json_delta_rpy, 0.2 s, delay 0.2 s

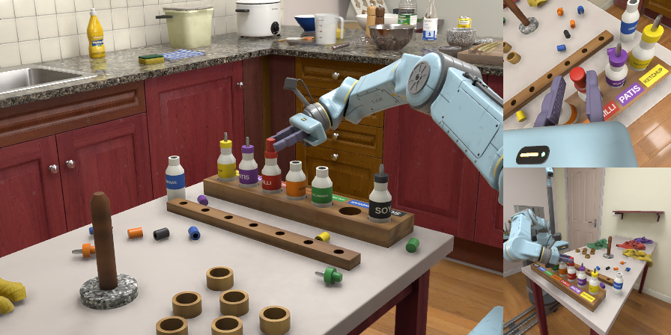R 717 -270 140, 47 81 -36, 86 -51 -2, 30. Camera -103 737 506, 63 -71 -31, -76 -65 -3

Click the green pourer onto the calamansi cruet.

{"arm": {"position": {"x": -28.4, "y": 6.0, "z": 12.0}, "rotation": {"roll": -3.4, "pitch": 6.7, "yaw": -1.5}}}
